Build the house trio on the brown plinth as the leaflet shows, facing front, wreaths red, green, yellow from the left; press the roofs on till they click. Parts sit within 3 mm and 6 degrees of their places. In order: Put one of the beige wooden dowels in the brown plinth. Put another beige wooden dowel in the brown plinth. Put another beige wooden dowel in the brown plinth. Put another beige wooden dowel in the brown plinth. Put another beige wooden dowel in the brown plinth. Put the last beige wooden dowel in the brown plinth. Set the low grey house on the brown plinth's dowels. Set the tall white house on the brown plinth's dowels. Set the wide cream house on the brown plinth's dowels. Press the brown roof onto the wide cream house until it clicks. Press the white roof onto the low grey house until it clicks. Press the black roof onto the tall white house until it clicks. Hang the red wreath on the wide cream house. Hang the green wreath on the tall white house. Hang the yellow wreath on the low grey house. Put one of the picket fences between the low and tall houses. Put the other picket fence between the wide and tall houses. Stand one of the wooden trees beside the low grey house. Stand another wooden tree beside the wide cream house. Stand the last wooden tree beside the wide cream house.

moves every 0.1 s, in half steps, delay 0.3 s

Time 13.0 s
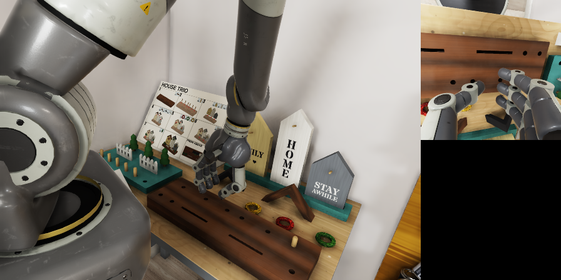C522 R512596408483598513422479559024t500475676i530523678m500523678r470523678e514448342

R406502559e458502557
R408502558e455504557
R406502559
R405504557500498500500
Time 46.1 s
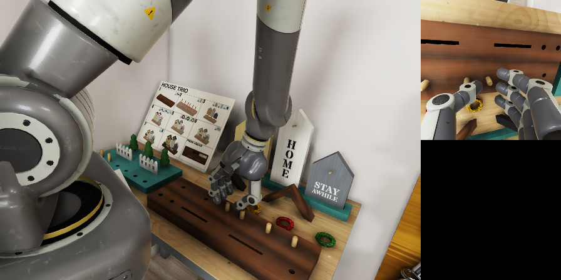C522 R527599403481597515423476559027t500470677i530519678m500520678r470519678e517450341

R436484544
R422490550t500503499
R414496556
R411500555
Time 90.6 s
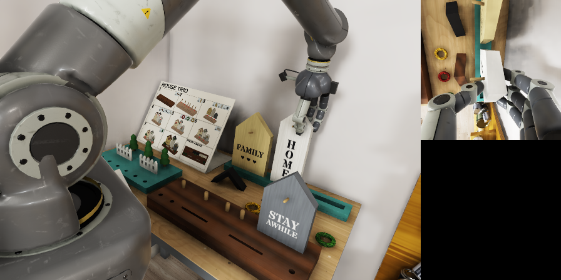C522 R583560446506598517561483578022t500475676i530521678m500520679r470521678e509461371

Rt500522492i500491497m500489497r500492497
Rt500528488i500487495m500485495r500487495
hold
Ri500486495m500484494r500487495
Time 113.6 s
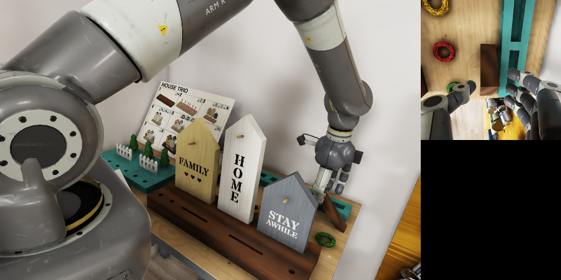C522 R596601415508599511563486576057t500459676i530539678m500539678r470539678e525471365

Rt500506500i500494500m500495500r500495500
R500502500t500506500i500494500m500495500r500495500
Rt500506500i500495500m500495500r500495500
Rt500506500i500494500m500495500r500495500
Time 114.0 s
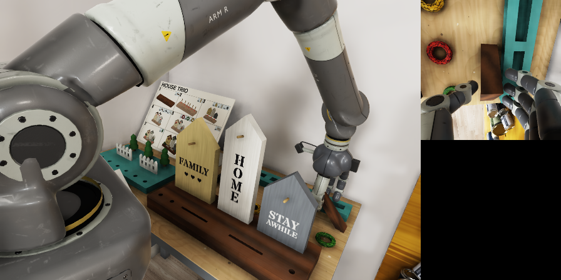C522 R596605415508599511563486576047t500464676i530534678m500534678r470534678e526473366

Rt500506500i500495500m500495500r500495500
Rt500506500i500494500m500495500r500495500
Rt500501500i500494500m500495500r500495500
Rt500503499i500499500m500499500r500499500
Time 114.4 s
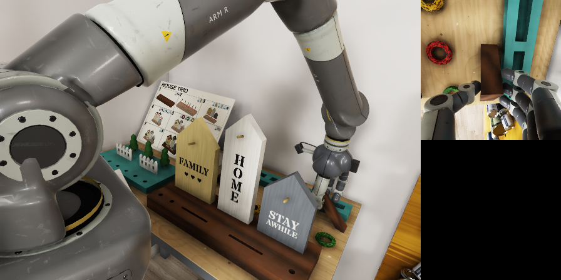C522 R596604415508599511563486576034t500471676i530527678m500528678r470528678e526473366

Rt500513495i500494498m500494498r500494498
Rt500524491i500490496m500490497r500490497
Rt500528488i500486495m500486495r500487495
Rt500526489i500488496m500485495r500487496
Ri500488497m500482494r500486496
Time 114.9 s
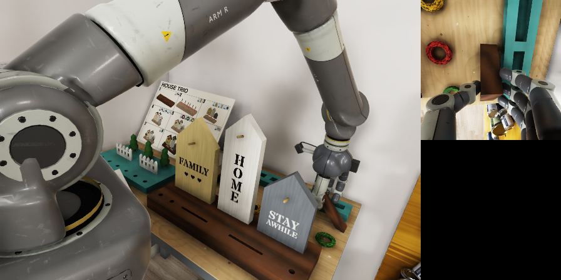C522 R596604415508599511563486576030t500473676i530524678m500527678r470526678e526473366

Rt500524490
R500494500
R500484500
R497468500m500481493r500490497
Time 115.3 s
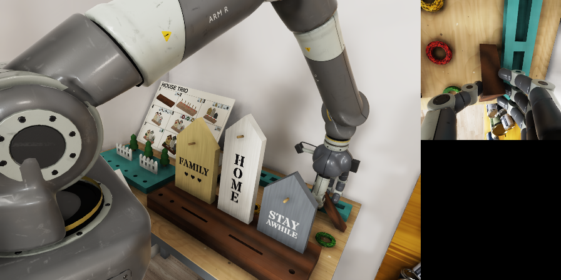C522 R596604415509599511563486576029t500476675i530522677m500528679r470524677e526473366

R493454498502502499500
R476438498
R454426500502502499500
R436422506503504500500
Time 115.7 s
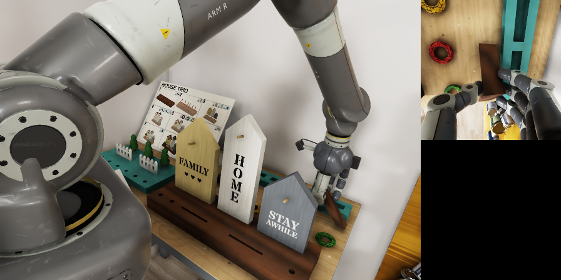C522 R596600415509599511563486576029t500476675i530522677m500528679r470522677e524469365

R424426510503504500500
R418432515501504502500
R413438521501504502500
R409442526502502503500
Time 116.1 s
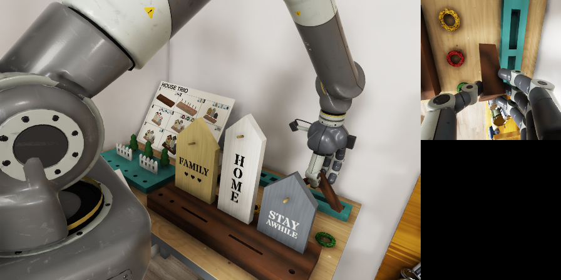C522 R585584415510599514565483574029t500476675i530522677m500528679r470522677e511454360

R409446526502502503500
R411448528502502503500
R407450530502502503500
R406452532504502502500
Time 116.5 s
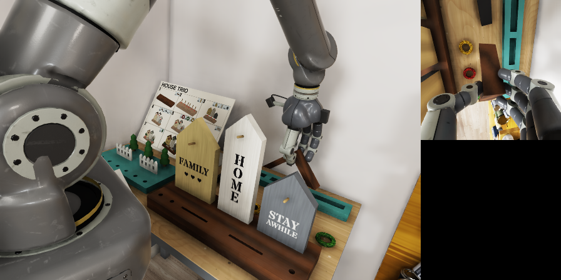C522 R566570420510598516567482572029t500476675i530522677m500528679r470522677e497444356

R405452530504502502500
R405452527504502502500m500480492r500491497
R407450526504502502500
R406450519506502501500
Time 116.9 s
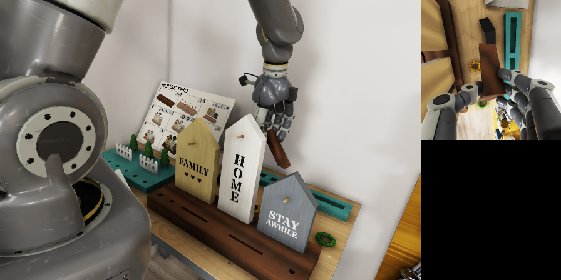C522 R545559427510598519568480570029t500476675i530522678m500528679r470522677e484437350

R406448512507502500500
R408444498506502498500
R411444482506502495500
R423454465508504494500
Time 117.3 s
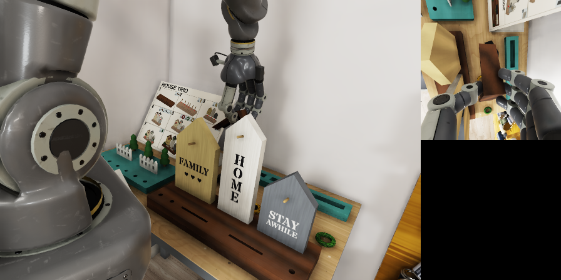C522 R525548431510597522569477568029t500476675i530522677m500528679r470522677e473431340

R439466453506504495500
R459486453504502495500
R475510461502502496500
R489530476500502497500
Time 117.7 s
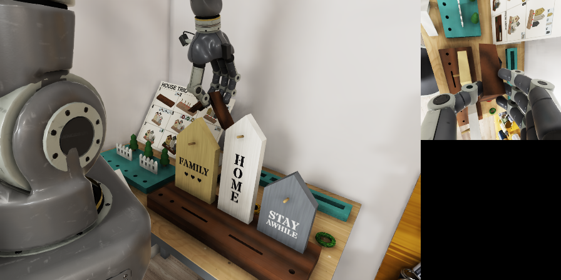C522 R506537426515595528570470565029t500476675i530522677m500528679r470522677e463428322

R496542488
R499540496
R500528500
R499514498t500523491m500479492r500492498
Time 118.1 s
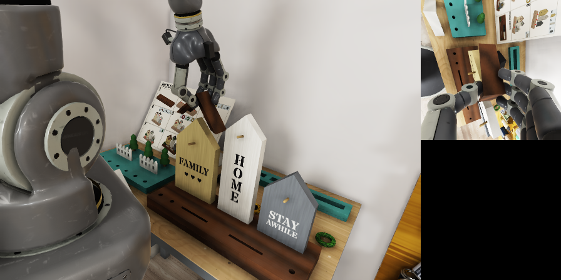C522 R502540419518594530570466563029t500476675i530522677m500528679r470522677e461428317

R499506498
hold
hold
R498502501502500499500
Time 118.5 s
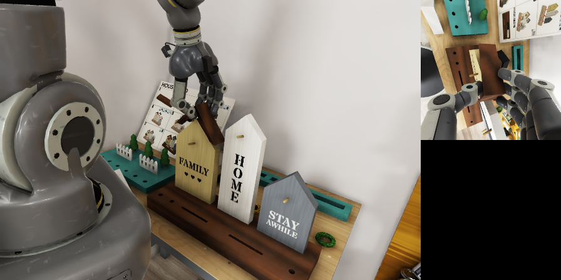C522 R502546419518594529570467563029t500476675i530522677m500528679r470522677e462428319

R497506500500502497500
R496508501502504496500
R497508502502504496500
R496506501
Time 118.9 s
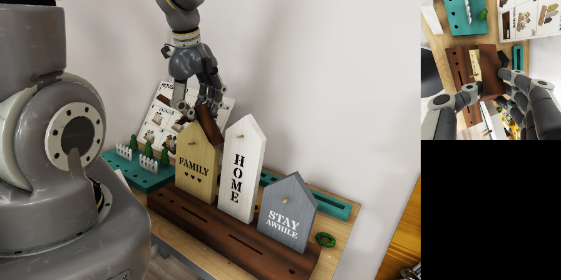C522 R501547419520594529570466562029t500476675i530522677m500528679r470522677e462428320

R496506501
R499504506
R503502508
R506500508
